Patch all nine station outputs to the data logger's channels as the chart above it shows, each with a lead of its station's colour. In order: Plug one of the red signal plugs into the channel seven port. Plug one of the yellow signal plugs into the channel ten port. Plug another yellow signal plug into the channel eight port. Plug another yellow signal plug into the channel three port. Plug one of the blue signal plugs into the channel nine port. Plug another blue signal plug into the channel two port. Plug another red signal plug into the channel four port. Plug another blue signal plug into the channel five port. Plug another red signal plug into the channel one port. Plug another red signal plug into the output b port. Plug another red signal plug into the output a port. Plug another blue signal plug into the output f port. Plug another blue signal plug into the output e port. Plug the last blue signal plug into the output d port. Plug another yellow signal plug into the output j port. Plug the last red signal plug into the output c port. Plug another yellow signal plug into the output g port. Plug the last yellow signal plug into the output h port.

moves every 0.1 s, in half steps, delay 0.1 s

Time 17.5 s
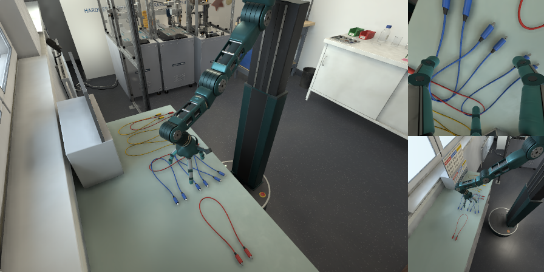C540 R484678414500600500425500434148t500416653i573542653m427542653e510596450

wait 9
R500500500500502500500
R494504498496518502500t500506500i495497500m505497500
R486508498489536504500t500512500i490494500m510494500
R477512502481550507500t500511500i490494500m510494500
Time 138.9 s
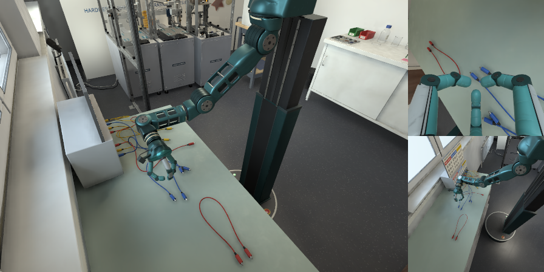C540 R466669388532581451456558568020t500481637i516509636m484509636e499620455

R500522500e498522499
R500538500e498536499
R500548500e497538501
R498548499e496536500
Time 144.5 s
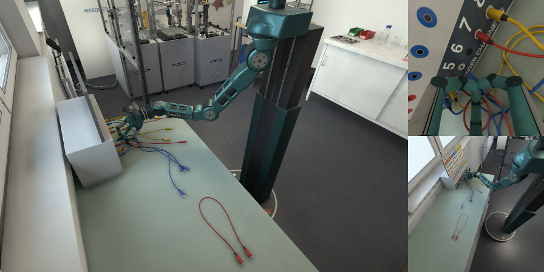C540 R398681463439571465562571534001t500495634i509505637m491505637e510651485

hold
hold
R498502499
hold
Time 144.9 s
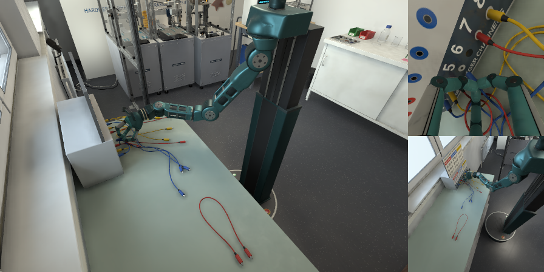C540 R397681463438571466562571534001t500495634i509505637m491505637e510651484

R499500497499500502500
R496500495497500505500
R492500493496502507500
R492498493496502507500
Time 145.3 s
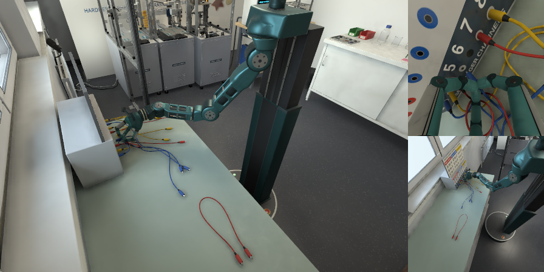C540 R397682462437569465561572533001t500495634i509505637m491505637e510651484

R492500493
R489502494499500502500
R489500494
R492500493
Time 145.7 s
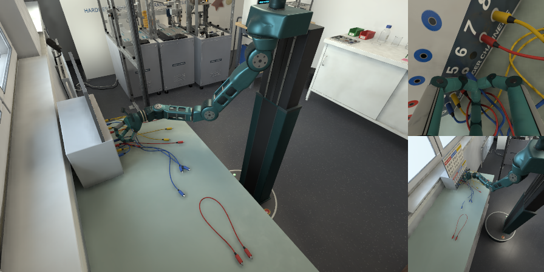C540 R395681461434566464558575532001t500495634i509505637m491505637e509651484

R490498493
R488498493
R487500491
R486500488
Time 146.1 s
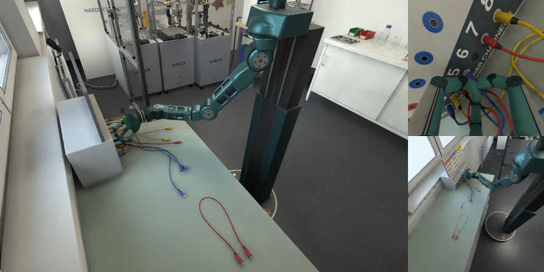C540 R394681460434566464558575531001t500495633i509505637m491505637e507649484

R483498486
R480498487
R480500487
hold
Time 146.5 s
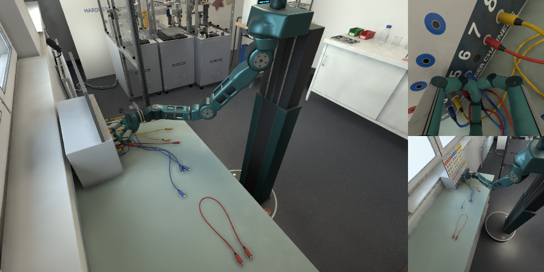C540 R392681460434566464559575532001t500495633i509505637m491505637e505648483

R487498491
R490498493
R494500494
R497500496
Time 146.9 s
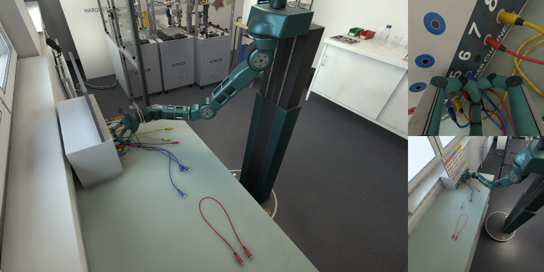C540 R392681459435567464559575532001t500495633i509505637m491505637e505648483

R499498497
R498500499
R498500499
hold
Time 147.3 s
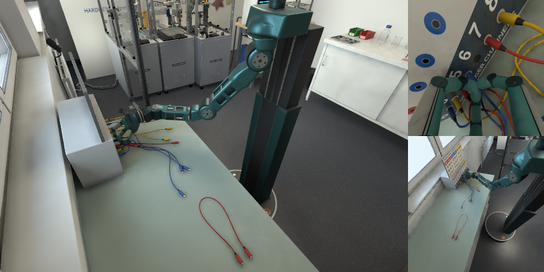C540 R393681459434566464558575532001t500495633i509505637m491505637e506649483

hold
R502500501t500508495i483490485m517490485
R504500502t500501498i490494490m510494490
R504500502t500491502i501501497m499501497
Rt500487503i507504499m494504499
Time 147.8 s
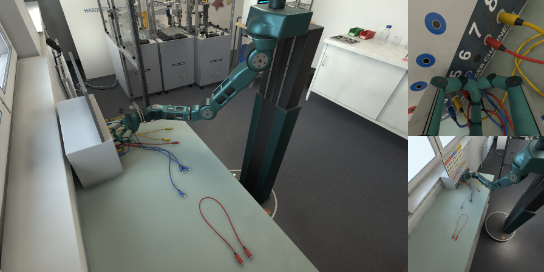C540 R393681460434566464558575532001t500495634i509505638m491505638e507649483

Rt500488504i508504500m492504500
Rt500493501i507504501m492505501
Rt500498500i503502500m493504501
hold
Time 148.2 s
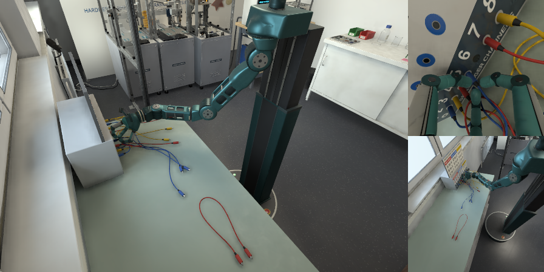C540 R393681460434566464558575531018t500482637i516509636m486508635e507649484

Ri499500500m496502502
R502502496
hold
hold
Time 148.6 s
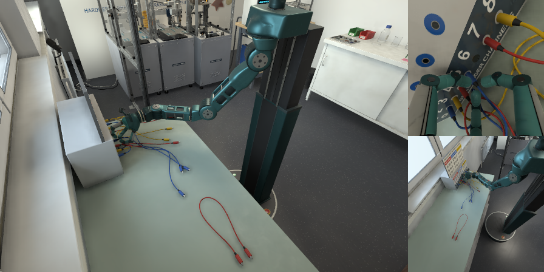C540 R393681460434566464558575531021t500482636i516509636m483510636e507649484

R499500497
R501500498m499501502
R510498503
R519496510
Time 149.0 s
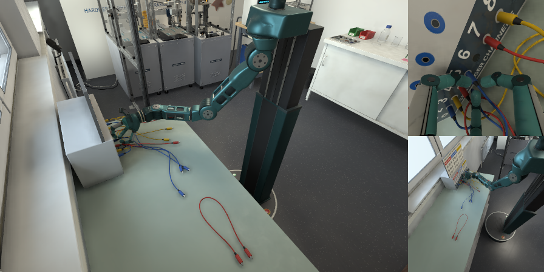C540 R393681460434566464558575532021t500482636i516509636m483510636e507649483

R529494518m499500501
R536490522
R540478524m501499499
R542472518500498500500
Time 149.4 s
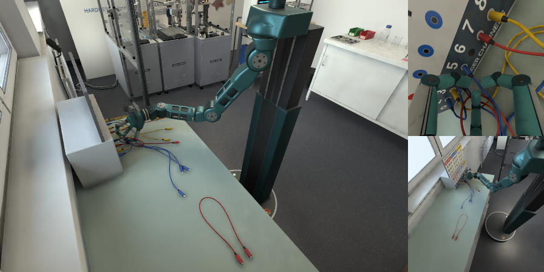C540 R399680463434566464558575532022t500482636i516509636m482510638e513654485

R547478498504488500500m502499499
R554484472507476499500
R565492442505466498500
R576496418504462497500
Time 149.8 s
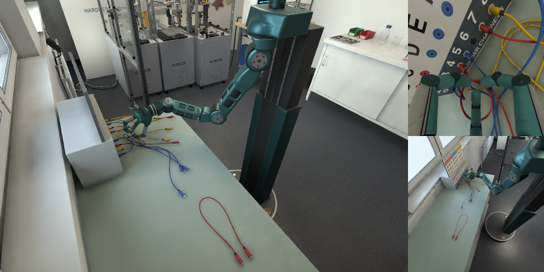C540 R410675462438567460555574539020t500482636i516509636m484509637e521658485

R581500405503464495500
R583502401503466495500
R583502401504466497500
R581502400503468499500
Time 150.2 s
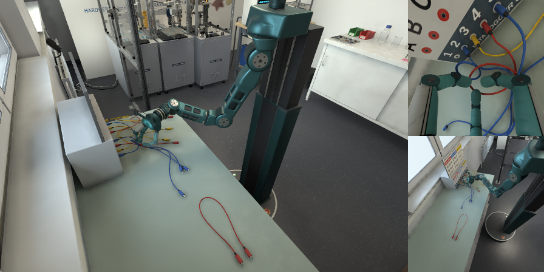C540 R428675443452570448545571555020t500482636i516509636m484509637e528661482

R581502400502468496500
R582504403502468496500
R582504403501470498500
R583504401501470498500
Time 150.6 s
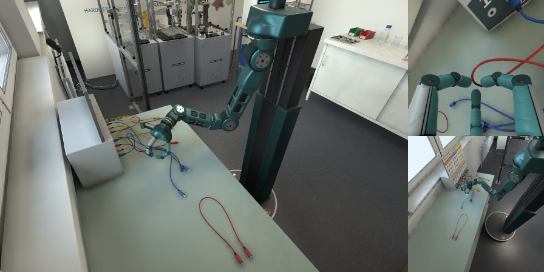C540 R446675421467573440531569566020t500482636i516509637m484509637e534663477

R583502401501470498500
R589504398502468496500i495497497
R587504401502470496500
R583504404501470498500
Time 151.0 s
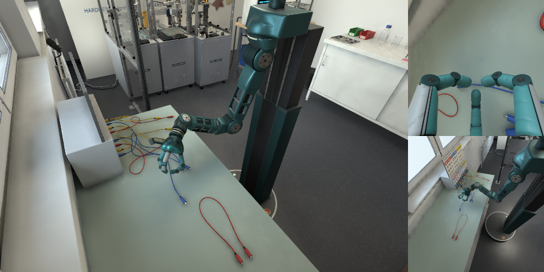C540 R465676399482574435516567572020t500482636i516509637m484509637e537663473

R581504405501470498500
R582504403501470498500
R583504404501470498500
R583506404501470498500
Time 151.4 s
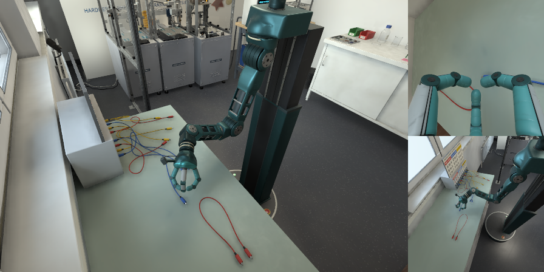C540 R484677377497575434500566575020t500482636i516509636m484509637e537662466

R583506404501472498500
R583506404501472498500
R583508404500470500500
R583510404502470501500
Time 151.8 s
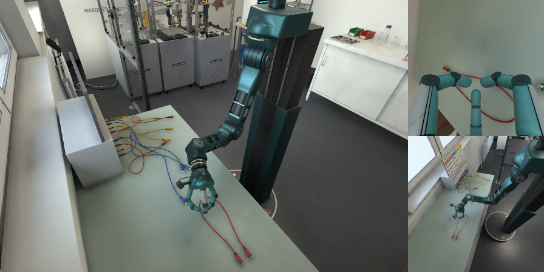C540 R504679356513577437484564575020t500482636i516509636m484509637e536659455

R579512408504472500500
R572516416504474500500
R558522431505478503500
R541524449505484503500
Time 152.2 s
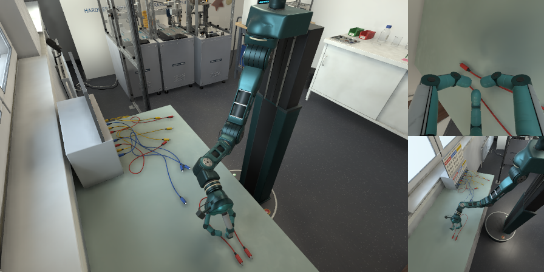C540 R522682336526578444468562571020t500482636i516509636m484509637e534651439

R522520471504490502500
R510514485504494502500
R503506495
hold
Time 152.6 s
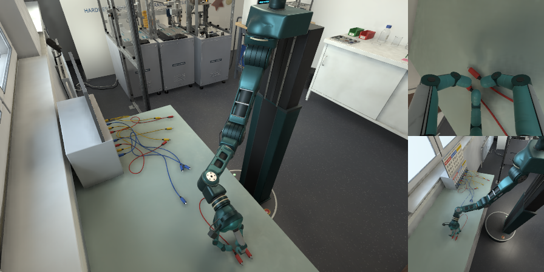C540 R529687328529581449460559570020t500482636i516509636m484509637e533644430

hold
hold
R499514490
R498528483
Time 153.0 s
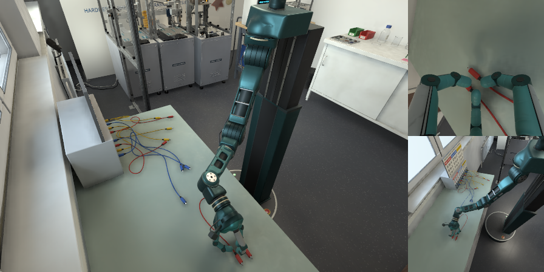C540 R529688328529581449460558570020t500482636i516509636m484509637e533644429

R501526482498500499500
R505520487t500502500i498499500m503498500
R503514495499500502500t500504500i496498500m505497500
R501516498t500504500
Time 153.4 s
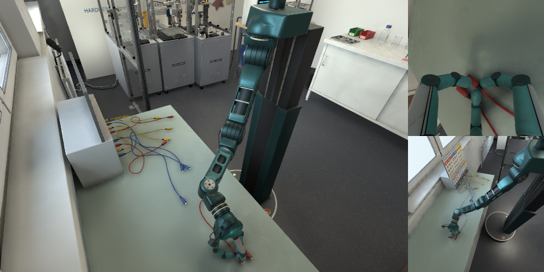C540 R529692325530580449460559570018t500483636i515509636m485508636e531639425

Rt500504500i496498500m504498500
Rt500504500i496498500m504498500
R498508499t500504500i496498500m504498500
R500502500t500504500i500500501m499500500
